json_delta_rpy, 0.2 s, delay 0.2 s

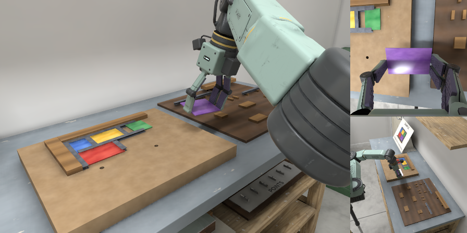R 595 178 96, 28 13 -95, 3 -99 -13, 87. Base. Camera 174 593 313, 73 -57 -39, -62 -78 -3

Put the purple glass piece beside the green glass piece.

{"arm": {"position": {"x": 8.9, "y": 41.4, "z": -5.2}, "rotation": {"roll": 1.1, "pitch": 0.4, "yaw": -0.1}, "grip": 0.65}}
